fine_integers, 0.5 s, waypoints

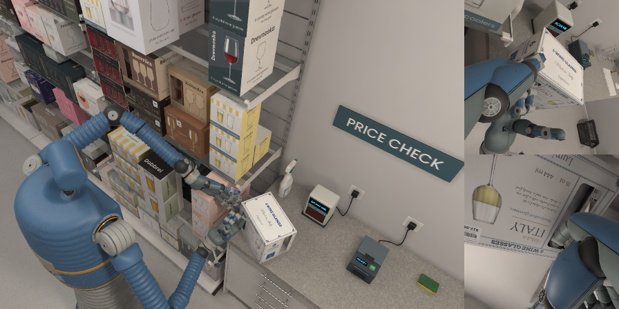R 550 -559 233, 16 -23 96, 98 -8 -18, 108, tips 31 -18 196, 27 167 197, 10 65 103, -19 60 95. L 503 -481 276, -48 -83 -28, -80 28 53, 46, tips 92 -165 118, 47 -230 153, 7 -245 163, -30 -226 162. Camera -297 -1078 1735, 57 40 -72, 62 -78 6
55037,-55852,23310,458,3164,-16581,10791,3136,-1785,19620,2745,16735,19745,956,6457,10334,-1860,6028,9452,50265,-48134,27585,13635,-12810,3260,4629,9192,-16522,11812,4674,-23013,15344,734,-24469,16277,-2999,-22630,16175

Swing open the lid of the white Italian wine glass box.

55089,-55821,23306,448,3168,-16544,10754,3133,-1783,19621,2683,16661,19774,951,6483,10402,-1861,6063,9501,50043,-48615,25896,13599,-12802,3246,4453,9217,-16532,11883,4710,-23058,15144,775,-24412,16352,-3066,-23078,15542
